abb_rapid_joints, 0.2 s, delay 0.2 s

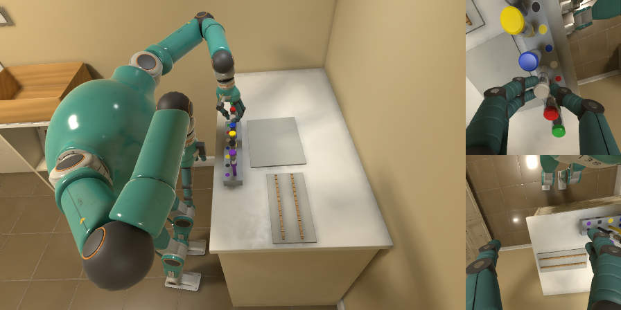R joints 116 72 -66 137 120 -90 3, 278 -142 1079, 0 0 -100, 0 100 0, 126, tips 0 -75 146, 12 74 147, -12 74 147. L joints 77 83 -54 139 94 -89 57, 331 237 963, 5 0 -100, -95 30 -5, 14, tips 0 16 144, 12 -15 145, -12 -17 146. Torso joints 460. Base. Camera 468 -575 1670, -12 65 -75, 99 10 -7
T_ROB_R: MoveAbsJ [115.5,71.7,-65.9,137.3,120.1,-90.1,2.9], vmax, fine, tool0;
T_ROB_R: g_MoveTo 126.1;
T_ROB_R: Set_thumb [0.0,-74.9,145.6];
T_ROB_R: Set_index [11.5,73.6,146.7];
T_ROB_R: Set_middle [-11.5,73.6,146.7];
T_ROB_L: MoveAbsJ [77.5,83.3,-54.0,138.8,94.2,-88.8,57.1], vmax, fine, tool0;
T_ROB_L: g_MoveTo 14.4;
T_ROB_L: Set_thumb [0.0,15.7,144.2];
T_ROB_L: Set_index [11.5,-14.8,145.4];
T_ROB_L: Set_middle [-11.5,-16.9,145.9];
Set_torso [460.1];
Set_base [0.0,0.0,0.0];

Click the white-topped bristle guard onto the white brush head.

T_ROB_R: MoveAbsJ [115.6,71.5,-66.0,137.1,120.1,-90.2,2.9], vmax, fine, tool0;
T_ROB_L: MoveAbsJ [76.0,83.0,-54.8,138.9,92.2,-88.0,57.0], vmax, fine, tool0;
T_ROB_L: g_MoveTo 0.0;
T_ROB_L: Set_thumb [0.0,-6.3,133.7];
T_ROB_L: Set_index [11.5,1.5,138.6];
T_ROB_L: Set_middle [-11.5,2.1,138.6];
Set_base [-0.1,-0.2,0.0];
